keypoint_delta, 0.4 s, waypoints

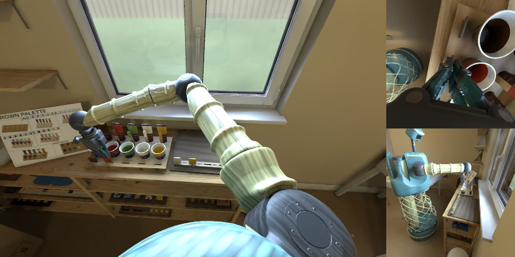R -478 630 492, 0 100 0, 5 0 100, 4. Base. Head -37 42. Camera 740, 0 67 74, 100 0 0

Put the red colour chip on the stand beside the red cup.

R501507502502499505502499496 B500500500
